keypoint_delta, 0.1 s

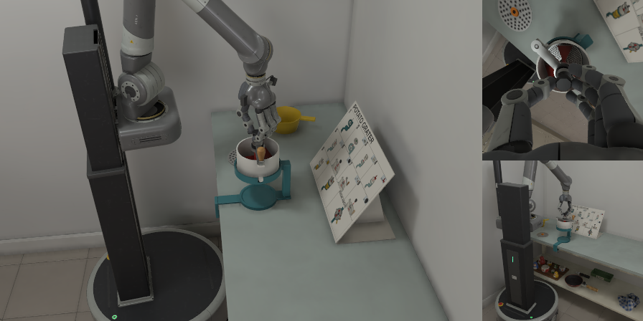R 19 931 1412, 0 100 0, 76 0 -65, 27, tips 0 -24 175, 30 18 177, 0 26 178, -30 19 177. Base. Camera 1212, -2 60 80, 100 3 0

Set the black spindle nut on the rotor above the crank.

R501501501521500498479500502t500507498i500501500m500490498 B500500500
